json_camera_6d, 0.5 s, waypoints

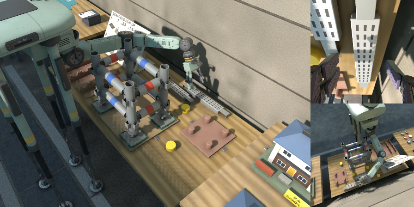R 246 -118 1563, 29 89 35, 77 -43 46, 78. Base. Camera 1770, 0 -72 -69
{"arm": {"position": [0.246, -0.118, 1.563], "rotation": [-0.564, -0.142, 0.814, 0.775, -0.433, 0.461], "gripper": 0.078}, "base": [0.000, 0.000, 0.000]}

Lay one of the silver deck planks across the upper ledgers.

{"arm": {"position": [0.265, -0.067, 1.589], "rotation": [-0.564, -0.143, 0.813, 0.772, -0.440, 0.458], "gripper": 0.078}, "base": [0.000, 0.000, 0.000]}
